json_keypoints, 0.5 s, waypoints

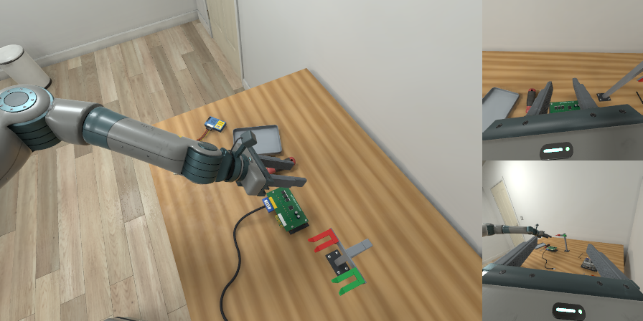R 522 -50 417, 38 92 -7, 88 -38 -28, 128. L 631 746 178, 74 32 -58, 52 -82 21, 52. Camera 592 432 748, -16 50 -85, 98 18 -8
{"right": {"points": [476.4, -160.7, 425.6, 456.5, -21.7, 438.1, 586.7, -78.0, 395.9]}, "left": {"points": [541.5, 707.2, 247.9, 649.8, 716.4, 185.5, 612.1, 775.6, 170.3]}}

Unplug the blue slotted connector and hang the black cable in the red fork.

{"right": {"points": [476.4, -160.5, 425.5, 456.6, -21.5, 438.0, 586.8, -77.9, 396.0]}, "left": {"points": [485.0, 638.8, 202.6, 554.9, 642.0, 98.7, 514.9, 701.7, 98.4]}}
